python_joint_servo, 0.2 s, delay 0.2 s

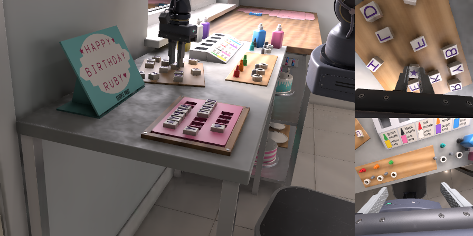R joints -27 13 4 105 -19 73 38, 365 -96 269, 0 0 -100, 0 -100 0, 110. L joints -15 55 -28 83 3 45 80, 550 221 27, 0 0 -100, 100 -9 0, 19. Torso joints 491. Camera 16 1236 322, 42 -82 -39, -88 -48 6
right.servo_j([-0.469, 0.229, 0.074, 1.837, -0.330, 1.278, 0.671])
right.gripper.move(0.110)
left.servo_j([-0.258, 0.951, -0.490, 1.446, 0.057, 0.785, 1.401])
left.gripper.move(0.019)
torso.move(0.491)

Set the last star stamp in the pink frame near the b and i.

left.servo_j([-0.274, 0.921, -0.498, 1.447, 0.052, 0.819, 1.405])
left.gripper.move(0.013)
